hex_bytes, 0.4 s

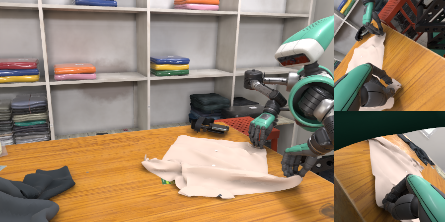R 396 462 1139, -13 98 -12, -71 -17 -68, 0, tips 15 44 124, 21 51 126, 4 44 124, -13 47 122, -28 49 109. L 418 449 838, -13 99 -3, 24 0 -97, 0, tips 17 -51 122, 22 -64 125, 1 -50 126, -13 -51 122, -27 -53 109. Camera 484, 0 27 96, 100 -1 0

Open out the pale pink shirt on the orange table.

8017FF800800800800FFF80080080080080080080080080080080080080080080080B7FD89A800800800FF67EA87084F8077C281C7FF7DE81680080E7FF80180C800
